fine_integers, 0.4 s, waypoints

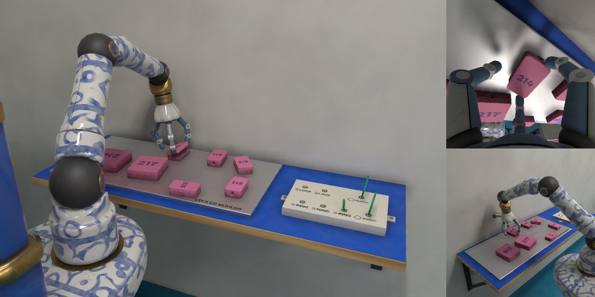R 594 71 38, -1 -18 -98, 2 -98 18, 86, tips 0 -44 146, 48 25 146, -48 26 146. Base. Camera -530 -577 584, 85 35 -40, 38 -92 0
59428,7103,3832,29625,314,-134,8634,0,-4423,14615,4808,2542,14644,-4848,2573,14645,0,0,0

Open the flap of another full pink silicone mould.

59443,8844,6257,32897,268,-152,7090,0,-4407,14602,4326,2477,14647,-4422,2553,14645,-10,-7,1
